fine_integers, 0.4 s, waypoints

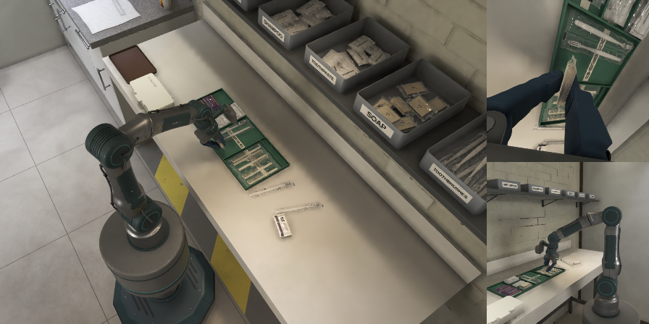R 442 89 76, 34 -1 -94, 94 1 34, 9. Base. Camera -61 -843 1422, 32 49 -81, 84 -55 0
44242,8901,7593,20187,20360,3448,927,0,0,0

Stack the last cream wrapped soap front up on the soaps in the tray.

47211,20046,7459,20222,20448,3601,45,-13,2,-3
